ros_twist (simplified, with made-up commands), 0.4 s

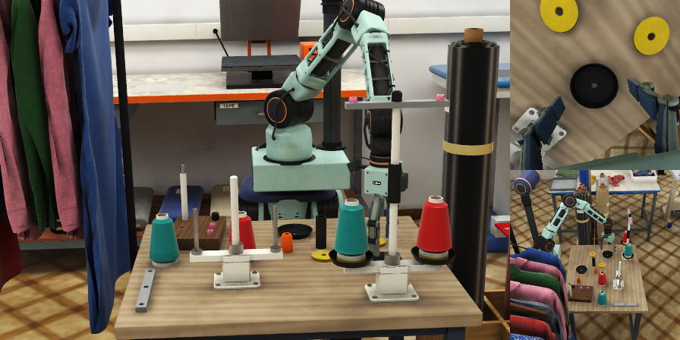R 499 181 55, 0 1 -100, -87 49 1, 110. Base. Camera 2078 -131 656, -97 2 -26, 2 100 -2

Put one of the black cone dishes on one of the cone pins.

twist: {linear: {x: 0.001, y: -0.001, z: -0.021}, angular: {x: -0.02, y: 0.00, z: -0.02}}
gripper: {position: 0.110}
cmd_vel: {linear: {x: 0.000, y: 0.000}, angular: {z: 0.000}}
